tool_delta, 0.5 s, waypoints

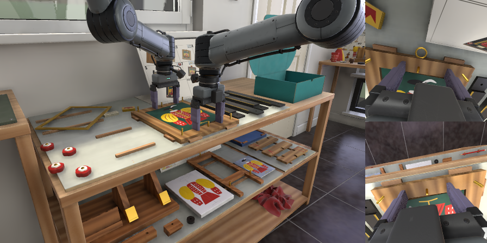R 81 288 729, 0 100 0, -79 0 -62, 94. L -72 288 950, 0 100 1, 79 0 62, 94. Base. Camera 326, 0 36 93, 100 1 0

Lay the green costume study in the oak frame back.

R503500500500499498500 L504501500500499500500 B500500500
